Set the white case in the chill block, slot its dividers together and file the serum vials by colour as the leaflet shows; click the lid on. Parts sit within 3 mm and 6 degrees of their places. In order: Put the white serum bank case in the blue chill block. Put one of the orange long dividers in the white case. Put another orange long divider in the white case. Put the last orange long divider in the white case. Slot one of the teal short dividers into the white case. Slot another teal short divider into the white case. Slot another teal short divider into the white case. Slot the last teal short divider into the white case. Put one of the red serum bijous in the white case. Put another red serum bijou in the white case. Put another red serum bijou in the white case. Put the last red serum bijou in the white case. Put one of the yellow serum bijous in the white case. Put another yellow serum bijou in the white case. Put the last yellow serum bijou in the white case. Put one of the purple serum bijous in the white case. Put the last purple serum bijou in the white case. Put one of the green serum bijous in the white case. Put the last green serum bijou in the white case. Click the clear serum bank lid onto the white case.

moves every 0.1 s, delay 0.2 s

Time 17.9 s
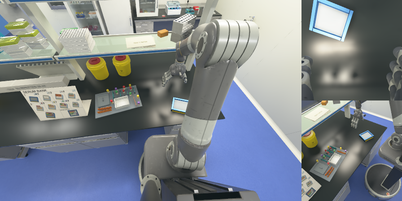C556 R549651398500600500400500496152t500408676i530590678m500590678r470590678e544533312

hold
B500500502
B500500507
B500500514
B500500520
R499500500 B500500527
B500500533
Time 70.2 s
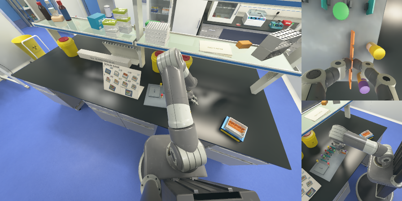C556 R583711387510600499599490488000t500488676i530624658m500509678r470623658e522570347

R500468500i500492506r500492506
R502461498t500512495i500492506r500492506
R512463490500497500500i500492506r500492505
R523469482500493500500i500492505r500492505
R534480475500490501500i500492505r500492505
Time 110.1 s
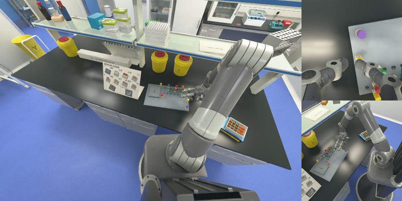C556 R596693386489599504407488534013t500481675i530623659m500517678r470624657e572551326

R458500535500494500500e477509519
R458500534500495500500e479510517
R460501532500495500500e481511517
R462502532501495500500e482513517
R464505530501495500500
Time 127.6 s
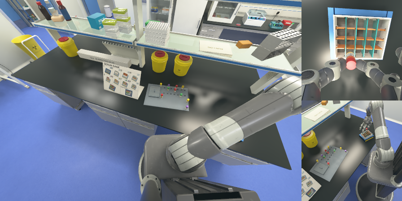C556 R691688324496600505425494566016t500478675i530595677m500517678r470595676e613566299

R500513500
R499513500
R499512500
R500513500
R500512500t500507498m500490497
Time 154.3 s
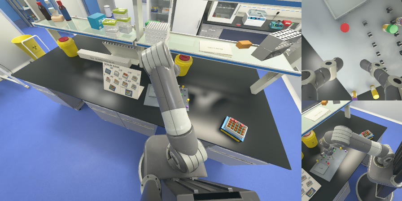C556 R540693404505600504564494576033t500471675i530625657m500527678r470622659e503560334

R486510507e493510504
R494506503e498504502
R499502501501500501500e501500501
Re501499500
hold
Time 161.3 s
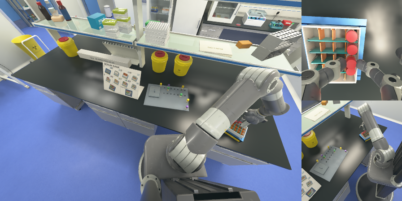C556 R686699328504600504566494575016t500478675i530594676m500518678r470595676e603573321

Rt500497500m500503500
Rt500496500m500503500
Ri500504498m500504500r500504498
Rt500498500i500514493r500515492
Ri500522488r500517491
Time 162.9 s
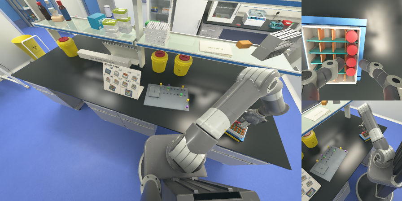C556 R686697328504600504566494575028t500473676i530625657m500525678r470624657e602572321

R463496526499497500500
R460498528499497500500
R459499529500496500500
R459500529500496501500
R459500530500496501500
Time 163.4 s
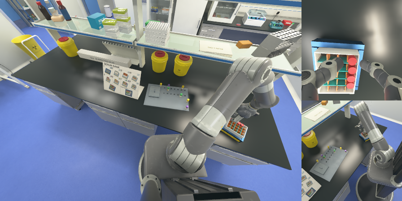C556 R669692341505600504562494578032t500471676i530625657m500527678r470624657e587562327

R458500531500496500500
R457500530500496500500
R457500530500497501500
R457500530500497501500e470496511
R457500530500496501500
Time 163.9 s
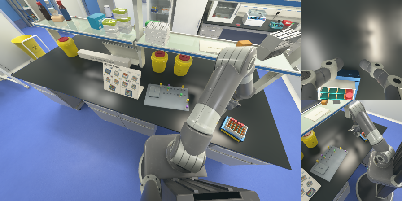C556 R648692356504600505556493582032t500471676i530625657m500527678r470624657e575557331

R458500531500496500500
R459500530500496500500
R458500529500496500500
R458500530500496500500
R460500529500496501500
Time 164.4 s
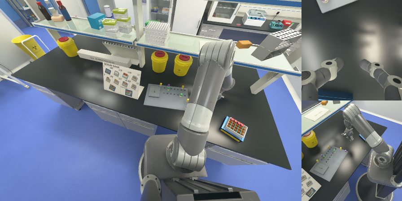C556 R624693373504600505551493586032t500471676i530625657m500527678r470624657e559555336

R462501527500496501500
R464503525500497500500
R467505523500498500500
R477508517500498500500
R487509509
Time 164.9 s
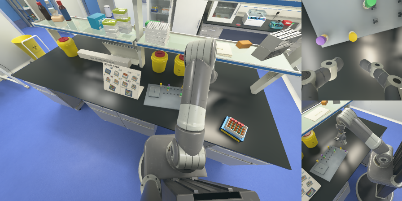C556 R602693388503600505544494589032t500471676i530625657m500527678r470624657e545556339

R495506503
hold
hold
hold
R500507500
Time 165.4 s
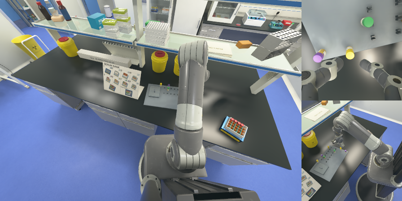C556 R595696393503600505543494590032t500471676i530625657m500527678r470624657e542558341

R500514499
R500519499e503511508
R500520499t500504500m500495500e503512509
R500517500t500510500e504510507
R500514500m500494500e504508505
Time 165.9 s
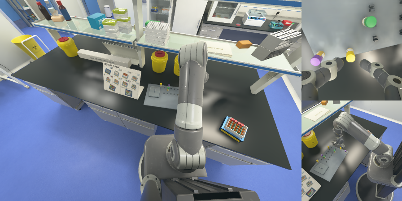C556 R595703393503600505543494590032t500471676i530625657m500527678r470624657e543563344

R500508500t500505500m500494500e503504502
Rt500504500m500494500e501501500
Rt500502499i500499501m500495498r500499501
Rt500506497i500496504m500490495r500495504
R500498500t500509496i500492507m500486494r500493506
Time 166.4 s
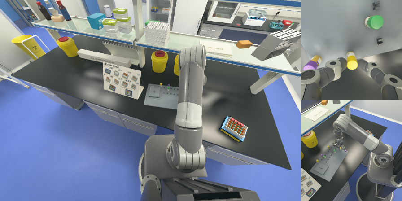C556 R595708393503600505543494590018t500479676i530625657m500520679r470624657e544565345

R500490500i500491507m500487495r500493506
R500480500t500510497i500492506m500487495r500492506
R500469499t500509497i500492506r500492506
R501461498500499501500i500492505r500492506
R509460493500496501500i500492505r500492505
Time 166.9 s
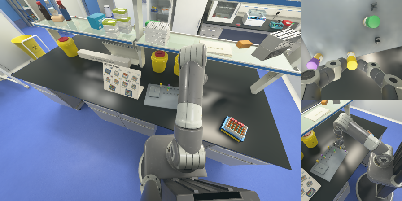C556 R595701393503600506543494590016t500480675i530614666m500519677r470615665e542559342

R519465486499492500500i500493504r500493504e506480483
R529475478499488500500i500492504r500497502e515484484
R535485472499485500500i500493504r500495503
R540492469500484500500i500493504r500495503
R541496468500483500500i500494503r500497502
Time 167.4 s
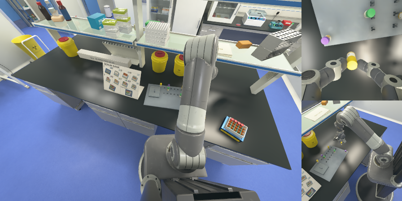C556 R605684385502600506529494595016t500480675i530603673m500519677r470606671e549549332

R541499467499483500500i500496501r500498501
R541500467499483500500
R542499467500483500500i500498500r500500499
R542499466500483500500r500499500
R542500467500483500500r500498501
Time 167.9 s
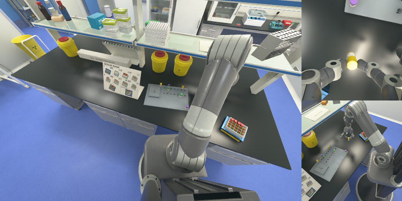C556 R625682369500600506499494600016t500480675i530595676m500519677r470601674e564547325

R541500467500482500500r500495502e530505487
R542500467500482500500e529506487
R542500467500483500500
R542500467500483500500r500498501
R541500467500483499500
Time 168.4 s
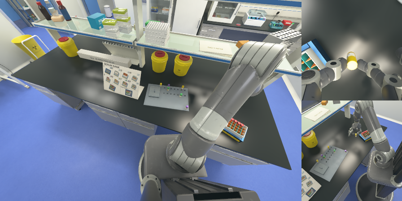C556 R648682350498600506465494594016t500480675i530594676m500519677r470597675e581548317

R539500468500483499500
R538501469500484499500
R536503472500485500500
R532505475500487500500
R523507482500491499500
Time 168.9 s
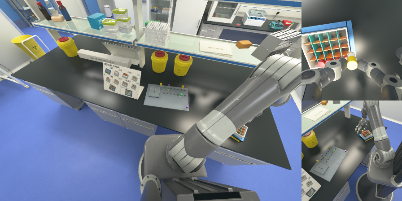C556 R671682333496600504437494577016t500480675i530594676m500519677r470595676e597554307

R514508488500494499500
R506506495
hold
hold
hold
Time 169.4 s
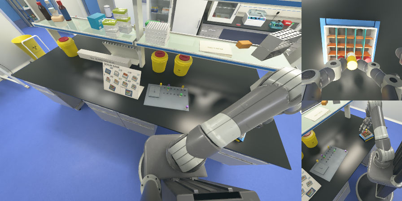C556 R682686324495600504425494566016t500480675i530594676m500519677r470595676e606560302

R500505499502500499500
R500511498503500498500
R500513498
R499512501501500499500
R499512501
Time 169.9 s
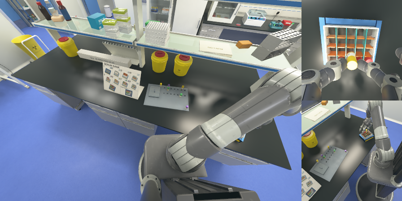C556 R682688323497600506425494566016t500480675i530594676m500519677r470595676e607560301

R500512499e504507503
R500512499e504508504
R500512501e504507502
R500512501e505507501
R500510500500499500500t500507498m500490497e504506501
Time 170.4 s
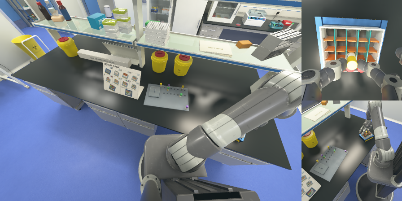C556 R682695323498600507425494566016t500480675i530594676m500519677r470595676e609563302

R500506499t500502499m500497499e503504501
Rt500499500m500501500
Rt500498500m500502500
Rt500497500m500503500
Rt500496500m500503500
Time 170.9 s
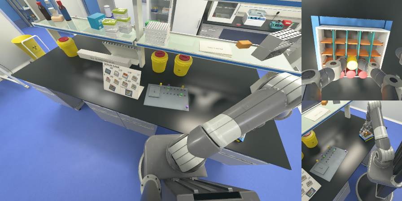C556 R682700323498600507424494565019t500479675i530594676m500521678r470595676e611566303

Ri500504498r500504498
R499500500t500497500i500515493r500516491
Rt500498500i500522488m500501500r500522487
Rt500498500i500520488r500522486
Ri500515489m500501500r500515489
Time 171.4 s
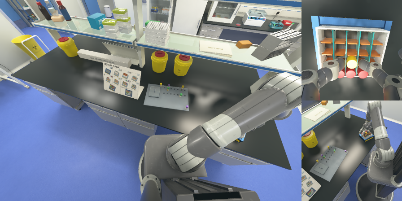C556 R682700323498600507424494565026t500475676i530603672m500524678r470603672e611566303

Ri500510492r500509493
Ri500507494
R500498500r500505496
R500491500i500502498
R498483502t500498500m500502500r500502498
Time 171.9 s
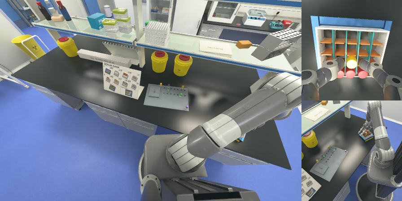C556 R682700323498600507424494565029t500473676i530623658m500525678r470622659e611566303

R488484514
R478489527
R472495536
R469497538
R468499539499500501500
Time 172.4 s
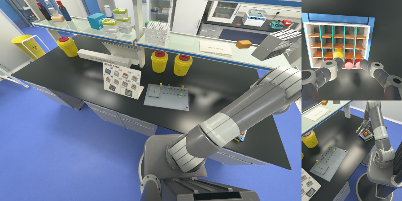C556 R675693331498600507425494565032t500471676i530624657m500527678r470625657e605561305

R468499540
R467500541e480498521
R467500540e479499521
R467500540e480500520
R467500540
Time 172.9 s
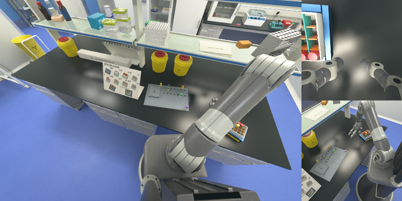C556 R657693354497600506425494565032t500471676i530624657m500527678r470625657e595558316

R467500540500499501500
R467500540
R467500541
R467500541
R467500540
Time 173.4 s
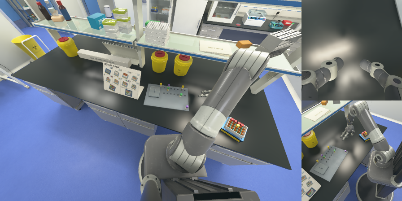C556 R639693376496600506424494565032t500471676i530624657m500527678r470625657e584558326

R468499540499500500500
R467500540
R467500541500499500500e479511519
R467500540
R467500540
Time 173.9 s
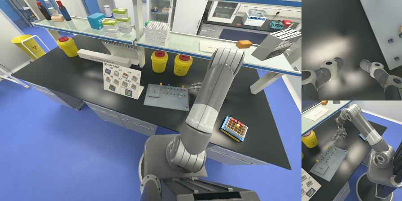C556 R619693401496600504424494565032t500471676i530624657m500527678r470625657e570564338

R468500540500500501500
R468500540
R469501538
R470501536
R472502534
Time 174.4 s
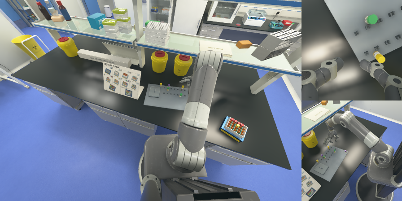C556 R603693421495600504424494565032t500471676i530624657m500527678r470625657e563571345

R476504531500499500500
R482508522
R490510512
R496507504
hold
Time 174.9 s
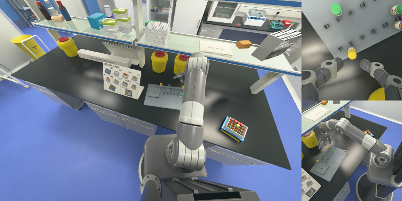C556 R590696437496600503423495564032t500471676i530624657m500527678r470625657e557584353

R500500500
hold
R501501500
R501506500
R501513500
R501518501
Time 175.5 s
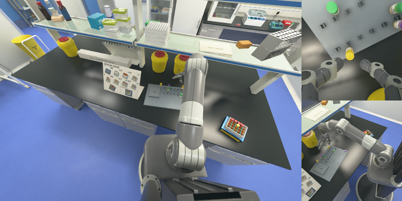C556 R589697437495600504423494564032t500471676i530624657m500527678r470625657e557584354

R501520501t500504500m500496500
R500518500t500507500m500493500
R500513500t500503499i500499501m500495498r500498501
R500507500t500502500i500501500m500497500r500500499
Rt500504500m500496500r500501499
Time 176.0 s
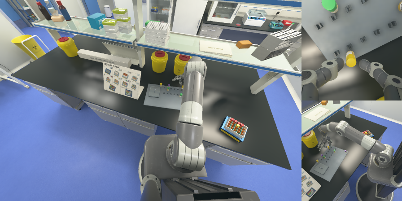C556 R590706438495600503424494564027t500474676i530624657m500524678r470625657e558590355

Rm500497501r500502499
Rm500496500
R500498500t500501500i500499501r500499501
R500491500t500504499i500496503m500492497r500497503e496495499
R500481500t500507497i500493506m500487495r500493506e495489497
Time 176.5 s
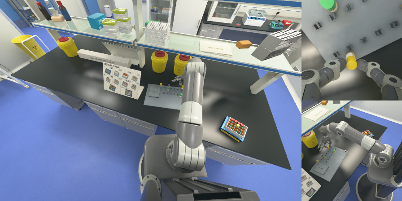C556 R590708438495600504423494564019t500478676i530625656m500520678r470626656e558591356

R501470497t500508497i500493506m500486494r500493506e497480494
R505462493t500510497i500492506m500486495r500492506e498474491
R511461486i500492506m500486495r500492506
R517466478i500492506r500492506
R524474471t500509497i500492505r500492505
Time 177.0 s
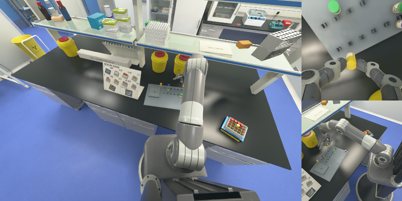C556 R591695436496600504423494564016t500478676i530617663m500518677r470618663e557582353

R528482466i500492505r500492505
R530490462499501501500i500492505r500492505
R531495460i500492505r500492505
R532498459
R532500459
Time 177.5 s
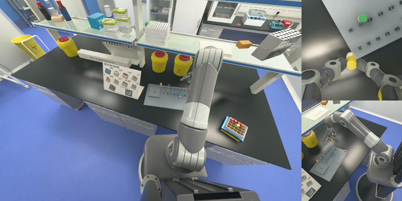C556 R606682417495600504424493565016t500479676i530604672m500518678r470605672e564564341

R531500459
R532500459e512488485
R532500459
R532500460
R532500459
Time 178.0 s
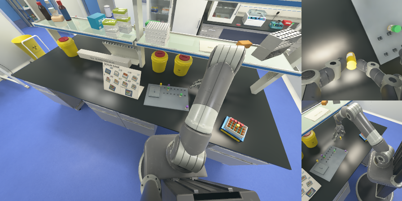C556 R623682395495600504424493565016t500479676i530599675m500518678r470600675e572557332

R532499459500501499500
R532499459
R532500459
R532500459
R532500460
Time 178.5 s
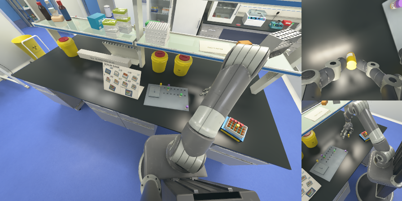C556 R641682372496600505424494565016t500479676i530599675m500518678r470600675e582553322

R531500460499501500500
R531500460e516503487
R531501461e516504487
R529501462e518504487
R527502465e518504487
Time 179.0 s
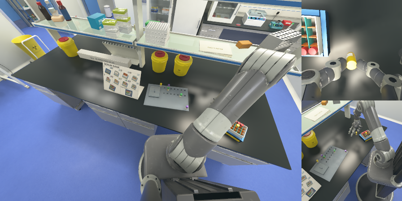C556 R657682352495600504425494566016t500479676i530599675m500518678r470600675e590553315

R524505469e517506488
R518508477e513507492
R511508486e509507496
R505505494e504504499
Re501501500
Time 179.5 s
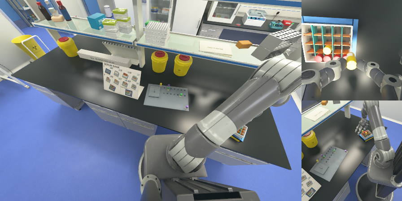C556 R671685334495600504425494566016t500479676i530599675m500518678r470600675e599556308

hold
hold
R500506499
R500511499501500499500
R500513499
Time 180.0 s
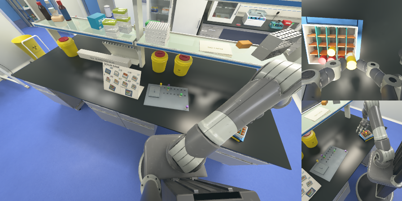C556 R672687332496600504425494566016t500479676i530599675m500518678r470600675e600557308

R500512499
R499512500
R500511501
R499511500
R500511500
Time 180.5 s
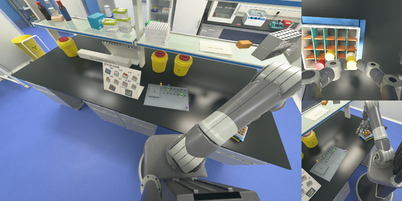C556 R672694332496600504425494566016t500479676i530599675m500518678r470600675e603560308

R500511500
R500510500t500507497m500489496
R500506500t500502499m500496499
R500502500t500499500m500501500
Rt500498500m500502500
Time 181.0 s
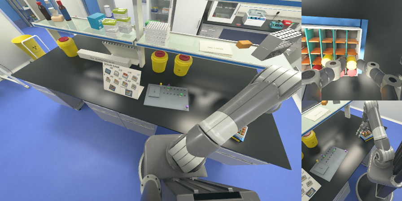C556 R672699332496600504425494566017t500478676i530599675m500518678r470600675e605563309

Rt500497500m500503500
Rt500496500m500504500
hold
Ri500511493m500503500r500511493
Ri500515491r500518488
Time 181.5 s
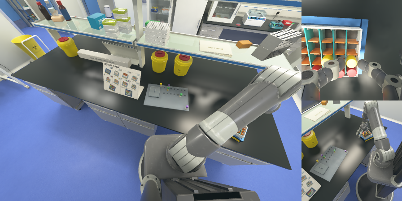C556 R672699332496600505425494566024t500475676i530599675m500522678r470600675e605563309

Rt500499500i500515490r500519487
Ri500513490r500514489
Ri500510492r500509493
Ri500512490
Rr500503497
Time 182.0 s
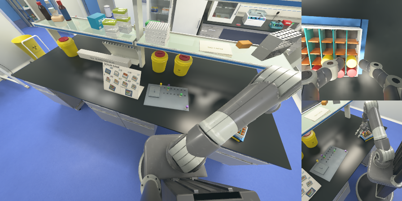C556 R672699332496600505425494566028t500473676i530614666m500524678r470620661e605563309

Ri500505496
R500498500
R500490500
R497483502t500498500i500501499m500503500
R485485511500501501500e486488506
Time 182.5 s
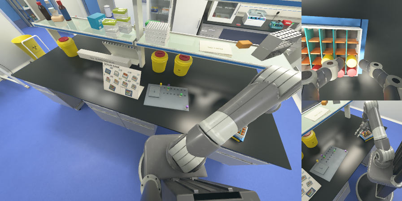C556 R672697332496600505425494566028t500473676i530624658m500525678r470624657e604562309

R472491523500502501500t500498500m500502500e480488513
R464496530
R461498531500501500500
R460499531500502500500
R460500532500502500500
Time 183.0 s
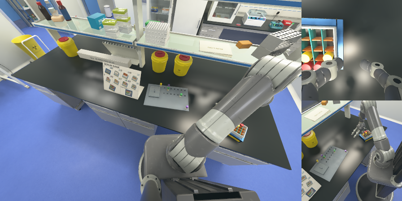C556 R657693344496600505426494567033t500471676i530625657m500527678r470624657e594555314

R459500533500502500500
R459500533500502500500
R459500533500502501500
R459500533500502501500e474499516
R459500533
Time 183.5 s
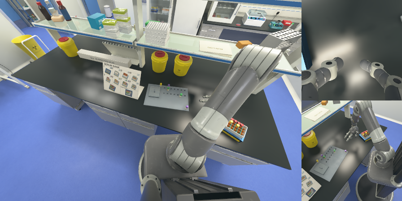C556 R637693360497600505429494570033t500471676i530625657m500527678r470624657e583552320

R459499533500502500500
R459499533500502500500
R459500533500502500500
R459500533
R459500533500501500500
